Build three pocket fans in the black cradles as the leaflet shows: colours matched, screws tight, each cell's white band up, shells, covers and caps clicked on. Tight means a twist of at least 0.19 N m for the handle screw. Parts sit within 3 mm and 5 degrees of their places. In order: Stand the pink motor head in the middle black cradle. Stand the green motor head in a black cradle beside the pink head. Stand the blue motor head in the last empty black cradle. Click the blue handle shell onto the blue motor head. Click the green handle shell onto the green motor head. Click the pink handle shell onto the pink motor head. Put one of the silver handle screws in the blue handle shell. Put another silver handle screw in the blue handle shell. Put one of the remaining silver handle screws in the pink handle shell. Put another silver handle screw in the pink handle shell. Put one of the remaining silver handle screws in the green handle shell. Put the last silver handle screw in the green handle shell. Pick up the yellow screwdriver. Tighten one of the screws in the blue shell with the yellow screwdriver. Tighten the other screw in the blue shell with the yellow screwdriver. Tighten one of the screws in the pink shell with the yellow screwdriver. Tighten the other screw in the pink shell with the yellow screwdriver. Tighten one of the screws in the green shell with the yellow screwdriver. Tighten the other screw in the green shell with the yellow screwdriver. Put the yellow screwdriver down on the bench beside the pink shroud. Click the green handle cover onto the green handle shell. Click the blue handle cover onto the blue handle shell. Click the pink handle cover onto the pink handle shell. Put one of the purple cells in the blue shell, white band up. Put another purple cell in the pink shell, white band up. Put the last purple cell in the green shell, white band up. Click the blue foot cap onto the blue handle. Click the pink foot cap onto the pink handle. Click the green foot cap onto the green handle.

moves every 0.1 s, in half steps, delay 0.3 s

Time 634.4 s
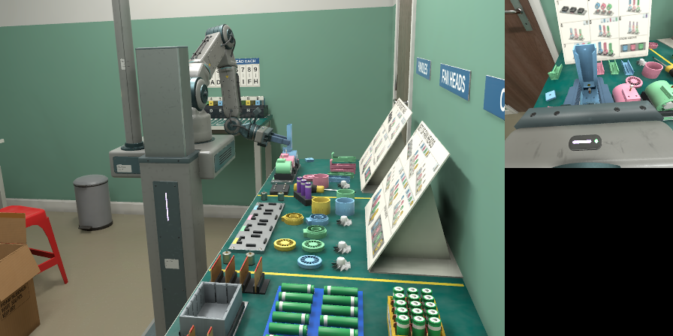C514 R536589720594526480479499402030e470487748

R498506500
hold
hold
hold
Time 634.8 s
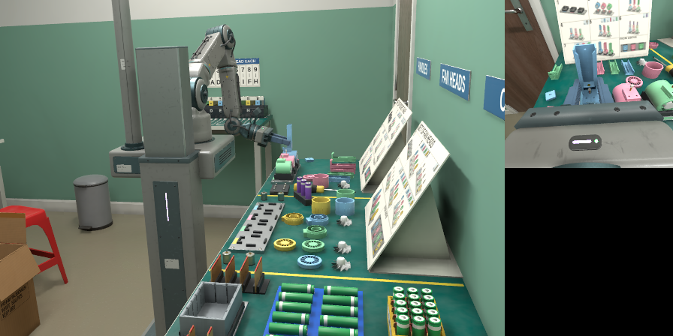C514 R536589720594526480479499402030e470488748

R498502500500500500516
hold
R498500500
hold
hold
